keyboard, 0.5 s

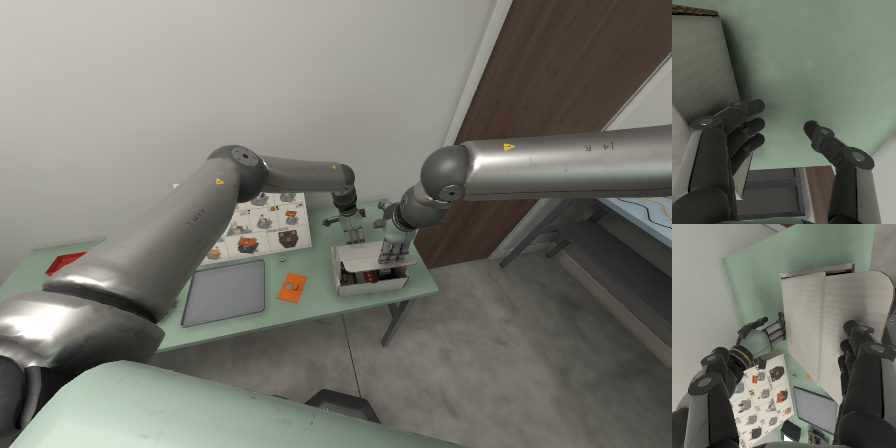R 135 462 394, -6 87 49, 11 50 -86, 126, tips 0 -76 145, 23 74 146, 0 74 146, -23 74 147. L 72 659 547, 22 97 9, -11 -7 99, 45, tips 0 33 145, 23 -30 147, 0 -30 146, -23 -30 146. Base. Camera 721, 0 74 68, 100 0 0

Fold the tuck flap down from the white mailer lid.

R> d4 f84 s29 k7 l1 ring 0 -1 0 L> d5 s2 e1
